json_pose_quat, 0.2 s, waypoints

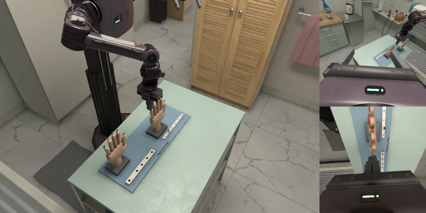R 486 -285 236, -1 -5 -100, 100 -1 0, 2. L 417 218 518, 64 -65 -41, -69 -72 5, 110. Base. Camera 968 -987 1107, -36 60 -71, 86 52 0
{"right": {"position": [0.486, -0.285, 0.236], "rotation": [0.017, 0.711, 0.703, -0.020], "gripper": 0.002}, "left": {"position": [0.417, 0.218, 0.518], "rotation": [0.221, 0.784, -0.301, 0.496], "gripper": 0.110}, "base": [0.000, 0.000, 0.000]}

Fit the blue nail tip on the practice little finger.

{"right": {"position": [0.486, -0.285, 0.231], "rotation": [0.017, 0.706, 0.708, -0.017], "gripper": 0.000}, "left": {"position": [0.416, 0.218, 0.518]}}
